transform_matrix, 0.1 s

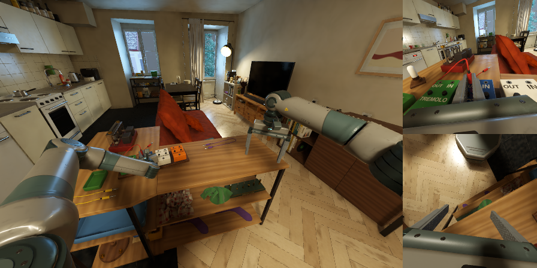R 705 -6 246, 0 0 -100, 0 100 0, 128. L 618 715 85, 50 84 -19, 86 -51 0, 12. Base. Head 25 29. Camera 134 37 644, 79 37 -49, 43 -90 0
right matrix: -1.000 0.000 0.005 0.705 0.000 1.000 0.003 -0.006 -0.005 0.003 -1.000 0.246; gripper: 0.128
left matrix: 0.092 0.859 0.504 0.618 0.161 -0.513 0.844 0.715 0.983 0.003 -0.185 0.085; gripper: 0.012
base: 0.000 0.000 0.000
head: 0.443 0.515

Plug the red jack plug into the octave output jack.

right matrix: -1.000 0.000 0.004 0.707 0.000 1.000 0.000 -0.005 -0.004 0.000 -1.000 0.246
left matrix: 0.123 0.855 0.503 0.617 0.197 -0.518 0.832 0.715 0.973 -0.003 -0.232 0.077; gripper: 0.000
